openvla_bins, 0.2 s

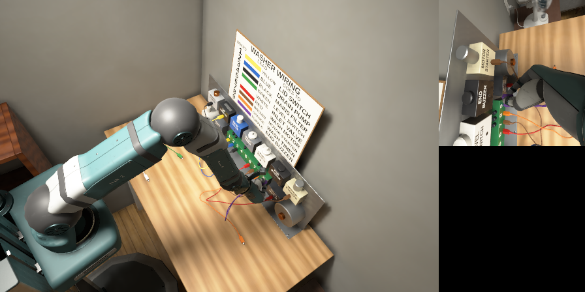R 162 140 1088, 43 -31 85, 24 94 23, 0, tips 16 37 124, 16 58 125, 7 45 63. Base. Camera 1134, 7 -59 -80

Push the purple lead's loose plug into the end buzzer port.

137 124 132 128 128 128 0 128 128 128 128 128 128 128 128 128 128 128 128
